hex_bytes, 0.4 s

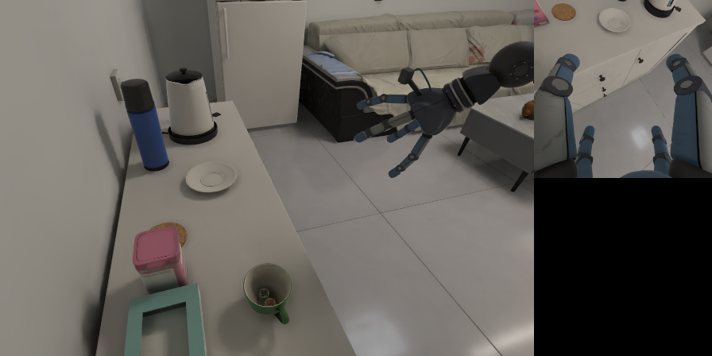R 254 313 553, -64 72 29, 69 37 62, 150, tips 0 -86 147, 86 0 147, 0 86 147, -86 0 147. Base. Camera 522, 1 61 79, 100 -1 0

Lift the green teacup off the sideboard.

8008008008008008000008008008008008008008008008008008008006F0635A5E
